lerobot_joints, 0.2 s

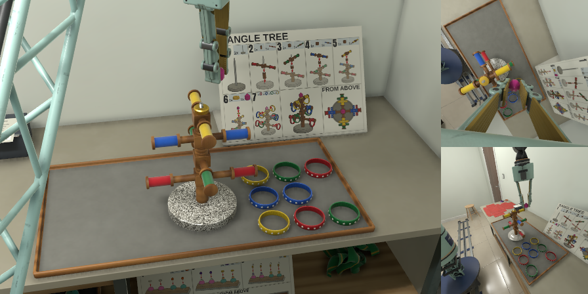R joints 27 35 88 -1 52 -82, 793 -387 1127, 7 -5 -100, 82 -57 9, 29. Torso joints 144. Camera -222 -197 1642, 80 -16 -57, -19 -98 1
{"j1.pos": 26.7, "j2.pos": 34.7, "j3.pos": 88.0, "j4.pos": -0.7, "j5.pos": 52.4, "j6.pos": -81.7, "grip.pos": 16, "t1.pos": 144.5}

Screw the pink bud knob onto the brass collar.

{"j1.pos": 26.1, "j2.pos": 32.3, "j3.pos": 90.0, "j4.pos": -0.4, "j5.pos": 55.3, "j6.pos": -90.4, "grip.pos": 11, "t1.pos": 144.4}
